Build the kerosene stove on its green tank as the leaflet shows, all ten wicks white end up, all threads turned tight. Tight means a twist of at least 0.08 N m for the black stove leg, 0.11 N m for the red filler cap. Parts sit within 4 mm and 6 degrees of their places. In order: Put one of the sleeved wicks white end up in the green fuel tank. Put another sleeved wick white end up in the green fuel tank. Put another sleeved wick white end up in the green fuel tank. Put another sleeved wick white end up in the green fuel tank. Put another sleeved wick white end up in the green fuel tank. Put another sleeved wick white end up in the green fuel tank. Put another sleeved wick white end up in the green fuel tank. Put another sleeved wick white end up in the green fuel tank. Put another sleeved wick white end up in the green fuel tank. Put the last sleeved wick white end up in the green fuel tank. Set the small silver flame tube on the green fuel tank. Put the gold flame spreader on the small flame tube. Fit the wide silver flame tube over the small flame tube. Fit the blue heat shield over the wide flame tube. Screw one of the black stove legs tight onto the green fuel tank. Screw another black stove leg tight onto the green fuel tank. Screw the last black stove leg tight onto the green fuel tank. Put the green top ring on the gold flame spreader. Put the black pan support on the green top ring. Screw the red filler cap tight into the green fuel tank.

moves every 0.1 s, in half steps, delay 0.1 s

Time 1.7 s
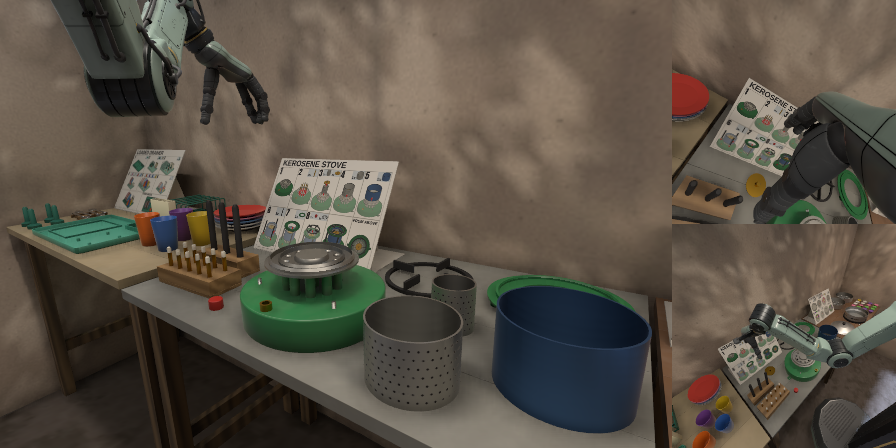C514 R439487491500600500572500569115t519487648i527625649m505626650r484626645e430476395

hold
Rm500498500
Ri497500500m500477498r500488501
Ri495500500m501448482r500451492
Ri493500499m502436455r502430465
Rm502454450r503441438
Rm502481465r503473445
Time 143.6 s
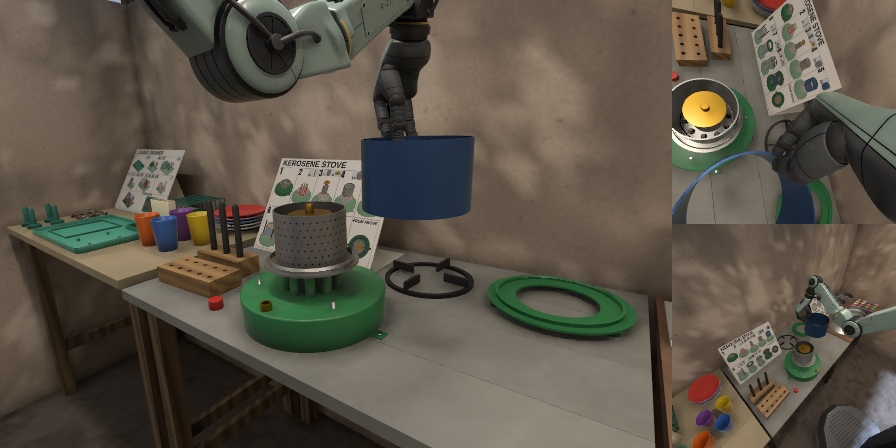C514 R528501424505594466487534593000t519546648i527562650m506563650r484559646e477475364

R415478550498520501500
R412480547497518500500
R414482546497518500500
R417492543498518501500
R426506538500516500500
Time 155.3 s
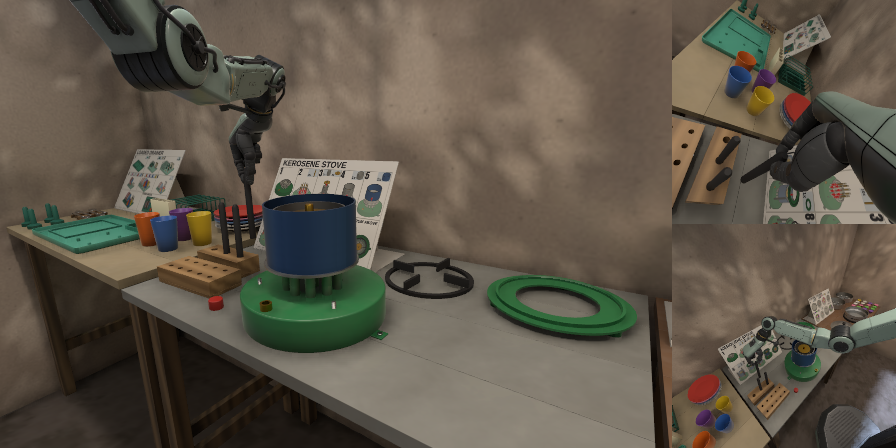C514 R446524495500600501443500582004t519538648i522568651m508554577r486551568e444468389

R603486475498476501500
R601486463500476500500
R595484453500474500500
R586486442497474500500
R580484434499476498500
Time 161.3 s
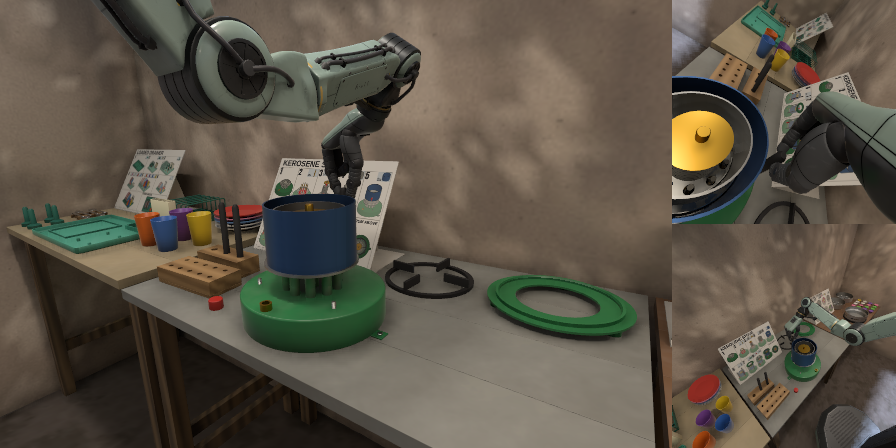C514 R505526445500600500438500578008t520536648i521572651m508554576r486552567e470480362

R493500536500466500500t500501500m500500501r500500501
R492498522500478500500t500501500i499503499m500500502r500498504
R491498495t500503500r500498504
R487500480i500501500m500500502
R484500477500500500500t503503500m500500502
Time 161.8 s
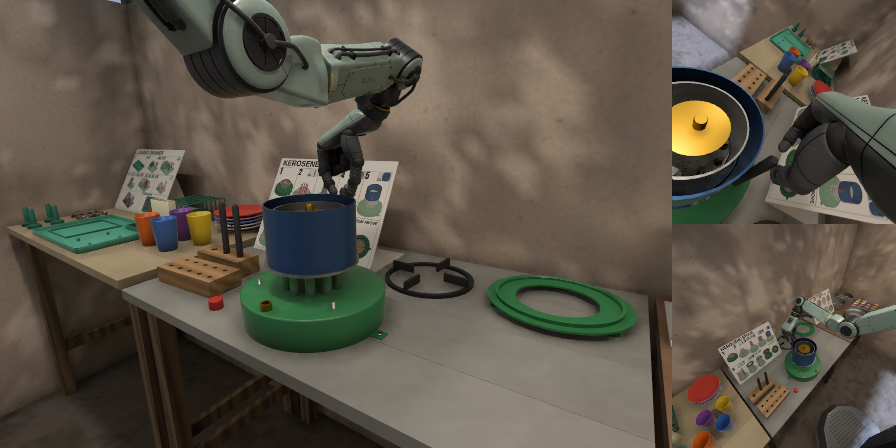C514 R503526449500600500421500561012t517534648i521576650m508554577r486550571e474472369

R487500477m500500502
R490500477t510505500m500500502
R506502475t511507499m500499502
R526500474t508508499
R532498485t501503500i499501500m500500502r500500502
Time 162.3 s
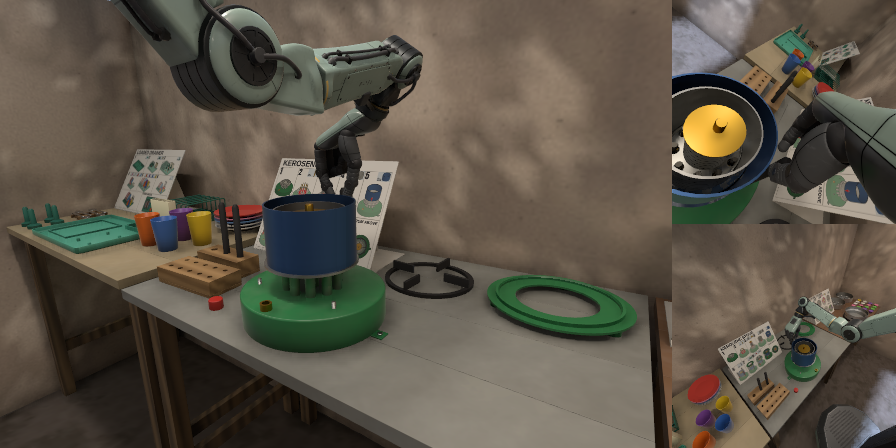C514 R503526443501600500421500561009t522536648i521576651m508553581r486550571e472477365

R524500501t497499500m500500503r500499505
R518500514
R519500518t497498500i500496499m500500503
R522500518i500493498
R521502517m500500502
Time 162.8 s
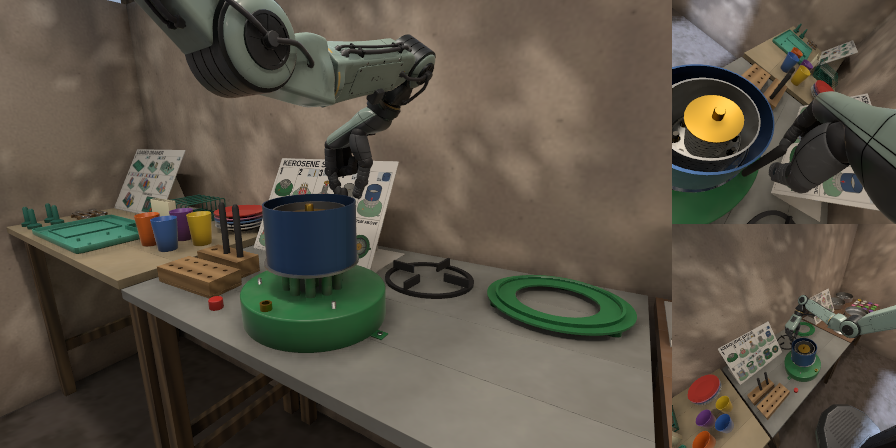C514 R508526444500600500420500561012t520536648i520582651m508553584r486549576e476473367

R491500525i501493498
R458500534
R457500519i500501500m499500502r500500502
R475500494
R488502482i500502501m500500502r500500502
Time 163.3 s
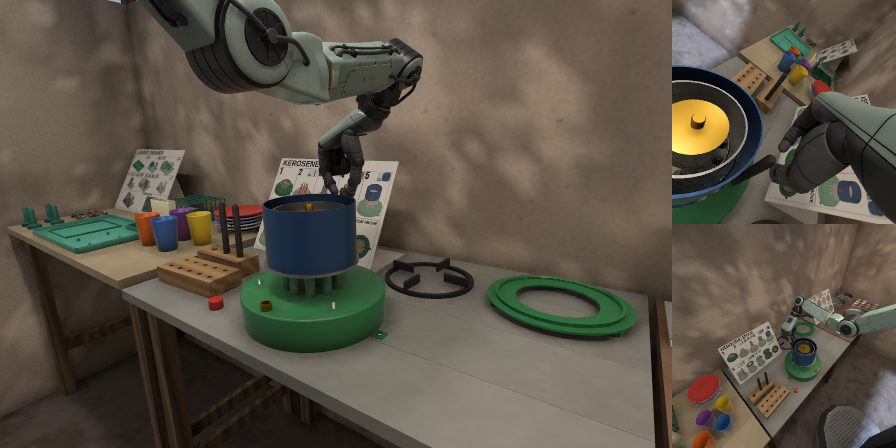C514 R503526450501600500421501561011t517534649i521575649m508553587r486549577e475471370

R490502477t504503500m500500502
R487502474t507503501
R489500476t510503501
R503502475t511506500
R526500474t508508499
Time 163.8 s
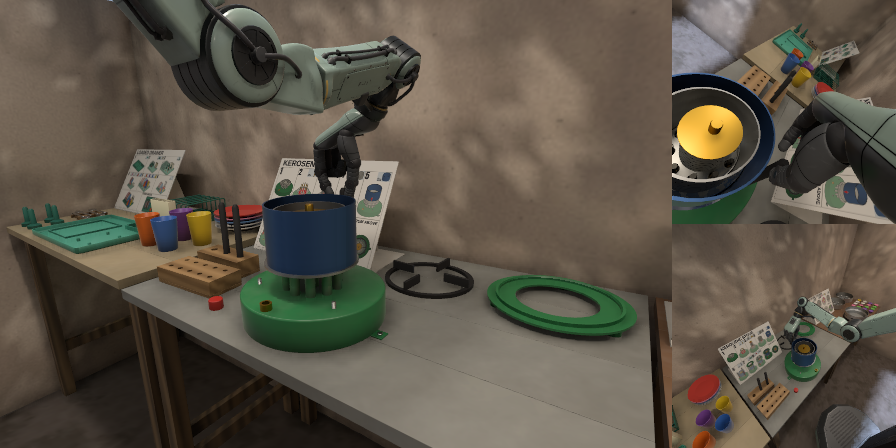C514 R502526444501600500421500561013t520533650i521577650m508552589r486549579e472476366

R533500487t501503499
R526500500t497499500r500500501
R519500511t496498500
R518500519i499495499
R522500521i499493499
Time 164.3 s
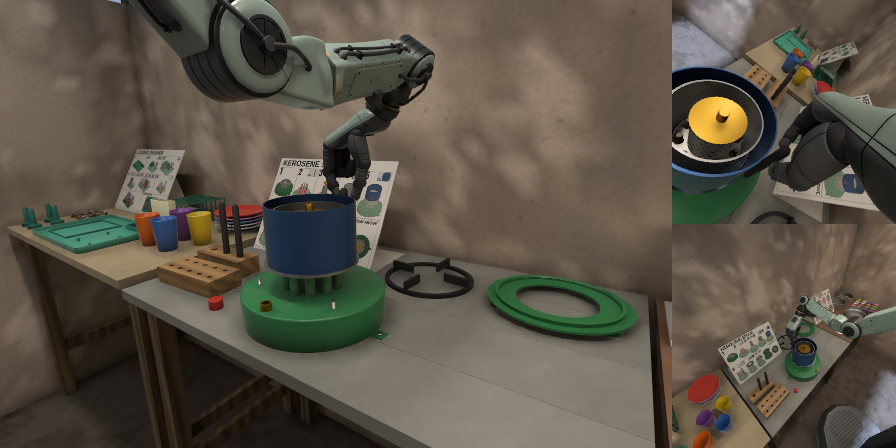C514 R507526443500600500420500561012t520536649i521583651m508553589r486549579e475474366

R521500517i500492498
R493500523i500493499
R459500532i500496499
R457500519i500501500
R475500494
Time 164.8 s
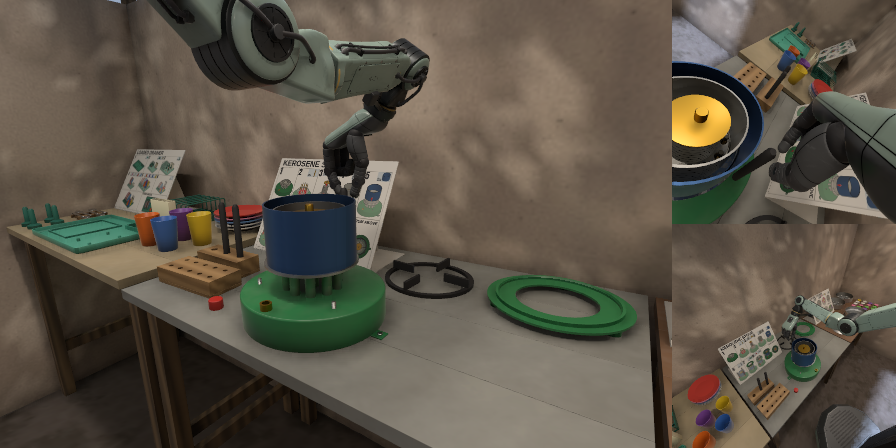C514 R505526450500600500421500561008t520536649i521574650m508553589r486549580e476470370

R487502480i499503501
R487502477
R487502477t507502500i500501500
R489502476t510504500
R504502473t511506500
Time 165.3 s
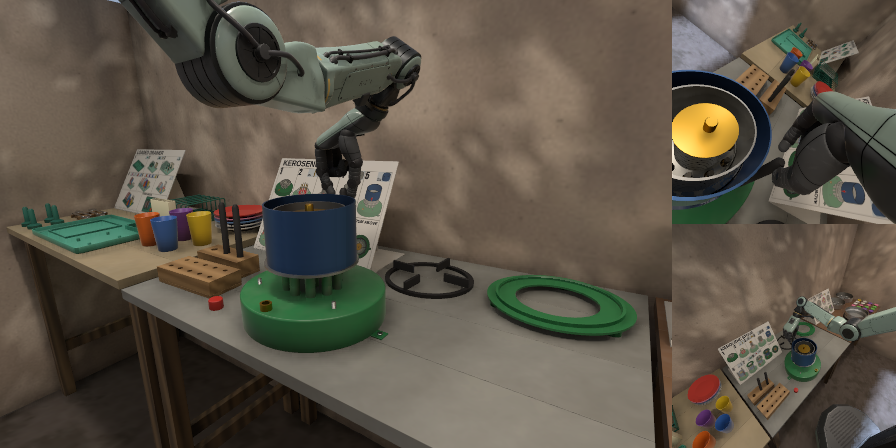C514 R502526446501600501421500561015t514530649i521576650m508553589r486549580e472475367

R526500474t507508499
R533500487t501502499
R524500501t497499500
R519500511
R519500518
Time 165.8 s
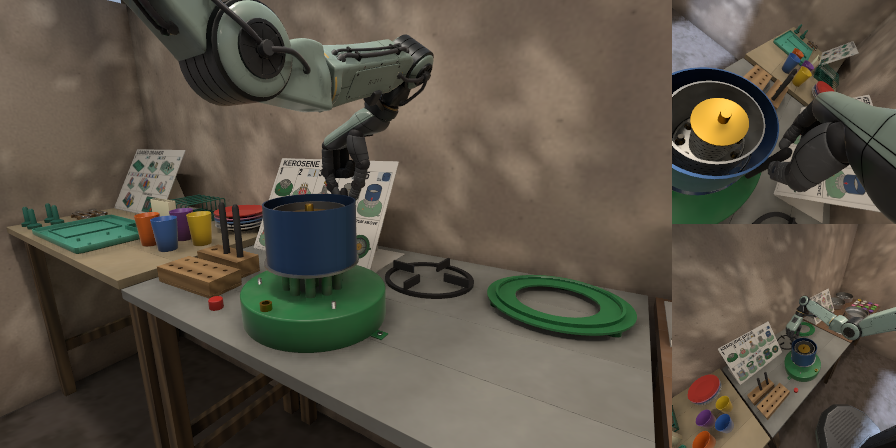C514 R506526442500600500420500561011t521537649i521581651m508553589r486549580e474475365

R522500518i500493499
R521502517t499500500i500492499
R493500523i500492499
R459500532m500500501
R457500519i500501500
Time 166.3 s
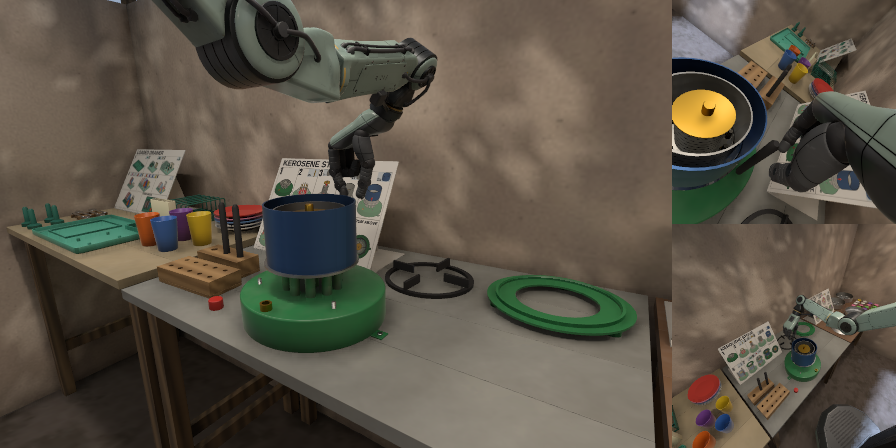C514 R508527448500600500421500561009t520536649i521574650m508553589r486549580e477470370

R475500494i500503500
R488500482
R488502479
R487502477t507503500
R489500476t510504500
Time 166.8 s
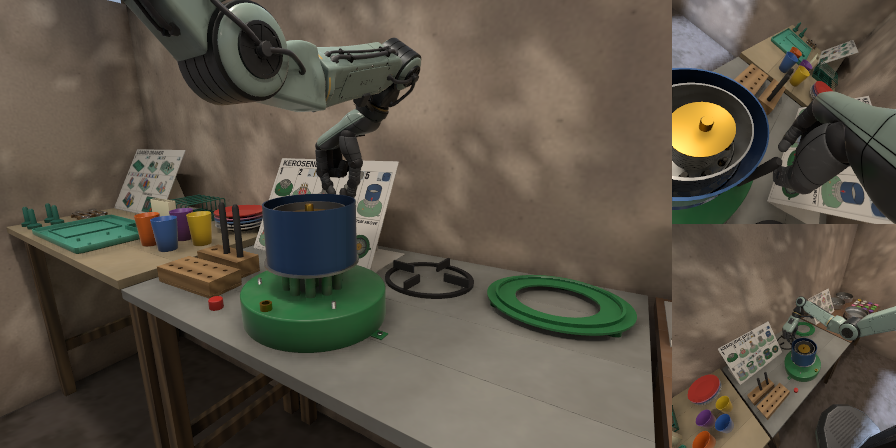C514 R503527447501600501421500561013t512532649i521576650m508553590r486549580e473474368

R504500473t511506499
R526500474t508508498
R533500487t501502499
R524500501t497499500
R519500511t496498501
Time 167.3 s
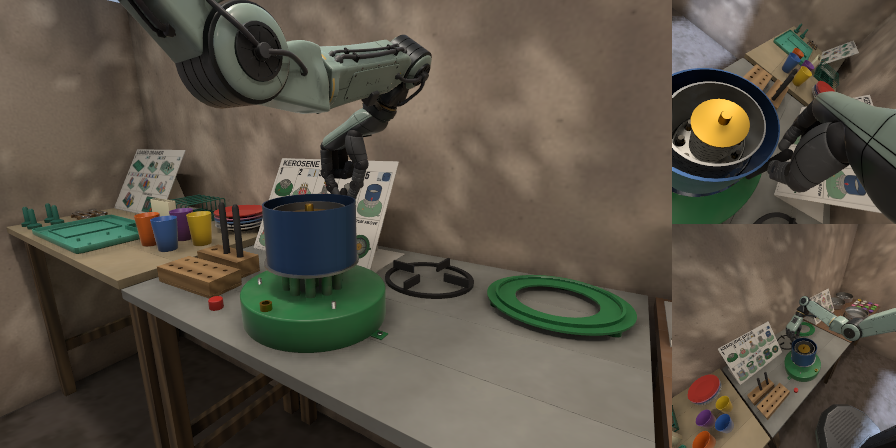C514 R506527442500600500421500561009t523538648i521579650m508553590r486549580e474476365

R519500518
R522500518i499493499
R524502514
R516500508i500492499
hold
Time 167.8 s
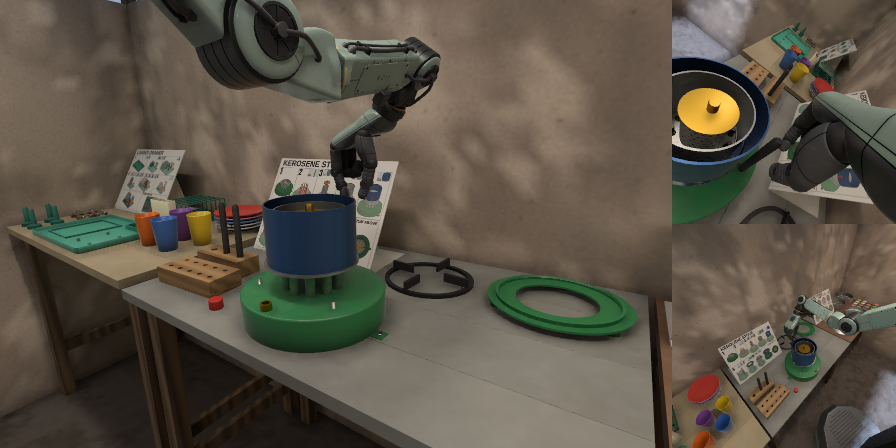C514 R511527446500600500421500561010t520536649i521576650m508553590r486549580e478470369

Ri500501500
hold
hold
Ri500502500
R502500499
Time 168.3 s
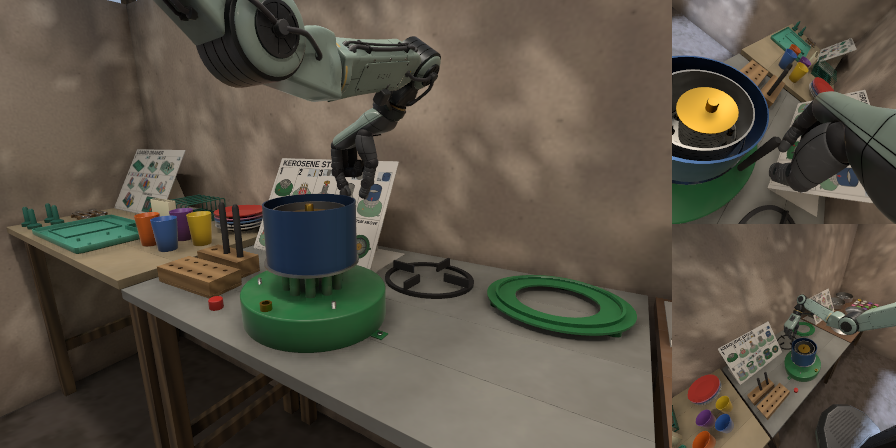C514 R511527446500600500421500561009t520536649i521576650m508553590r486549580e478470369

R502500499
hold
hold
R475502520
R452502533
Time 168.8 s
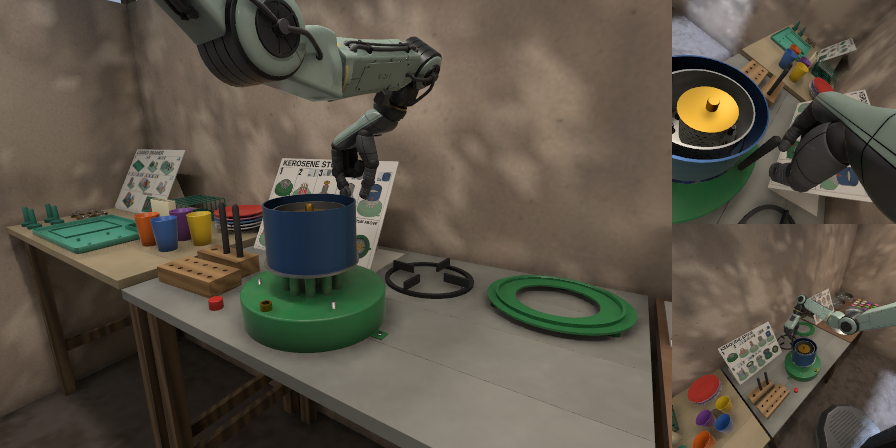C514 R510527446500600500421500561010t520536649i521577650m508553590r486549580e478469369

R458500518
R478500492
R488500479
R487500477
R487502477t507501500
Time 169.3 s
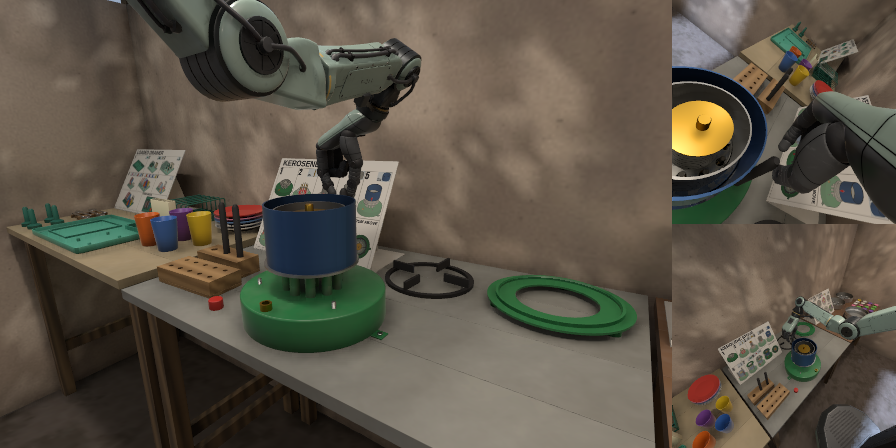C514 R503527448501600501421500561011t513534649i521577650m508553590r486549580e473473369

R490502477t510503500
R507502474t510506499
R529500475t507507499
R533500487t500502500
R522500503t497499500
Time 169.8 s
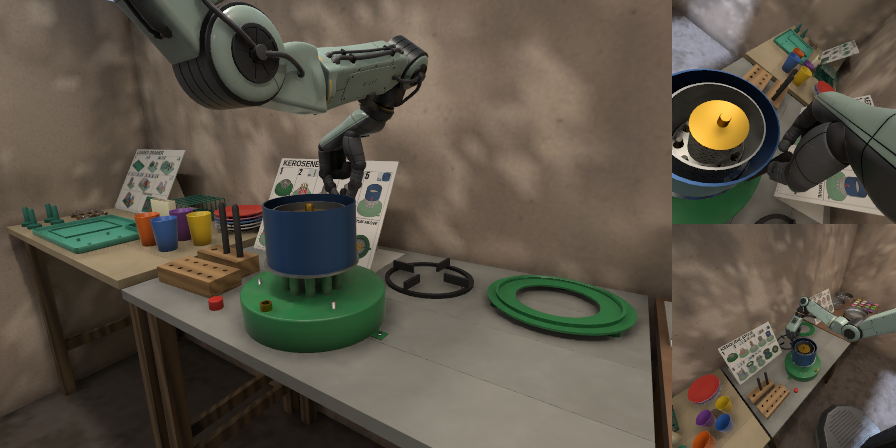C514 R505527442501600500421500561009t523537648i521578650m508553590r486549580e473476365

R517500512
R519500518i500494499
R522500518i500492499
R518500516i500491499
R489500524i500492499
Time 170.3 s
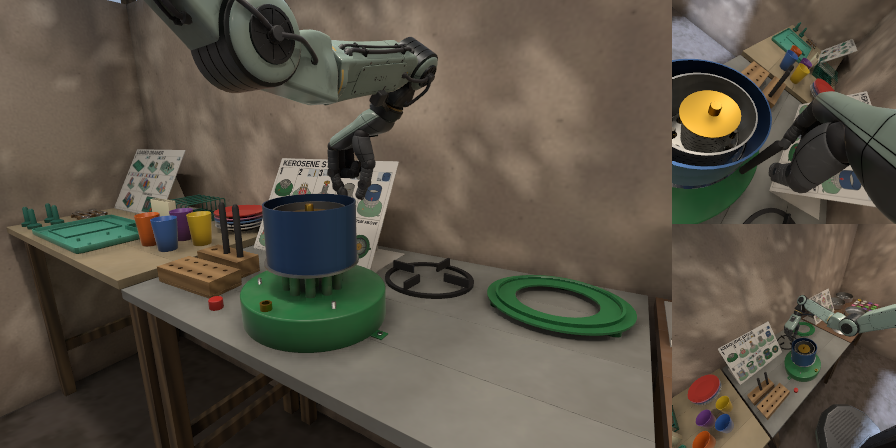C514 R510527445500600500421500561011t520536648i521579651m508553590r486549580e477471368

R458500534i500497499
R460500517i499502500
R477500493i499503500
R487502480
R489502476i500502500
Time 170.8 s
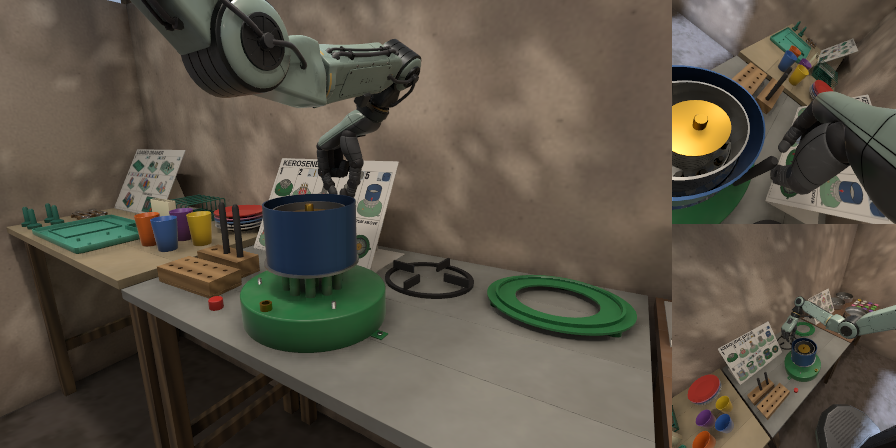C514 R503527449501600500421501561011t515534648i521575650m508553590r486549580e474472369

R489502476t507502501
R490502477t509504501
R506502475t509506500
R529500475t506507499
R533500487t500502499
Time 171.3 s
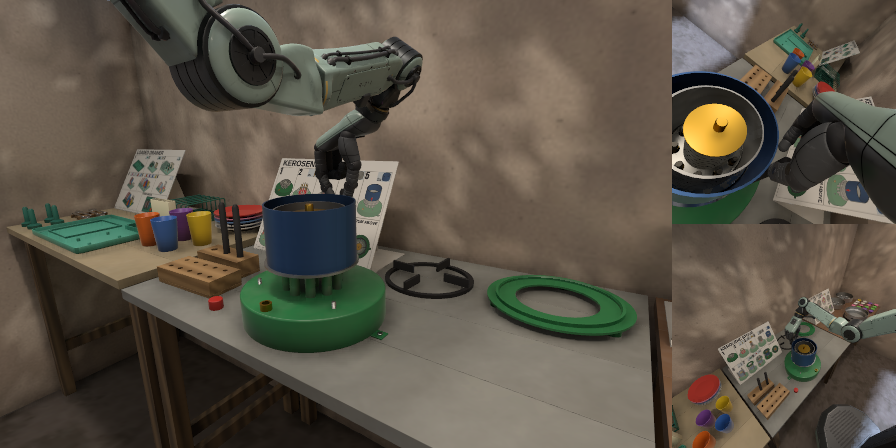C514 R503527443501600500421500561010t522536649i521577650m508553590r486549580e472477365

R524500501t497499500
R518500514
R519500518i499494499
R523500520i499492499
R519502518i500491499
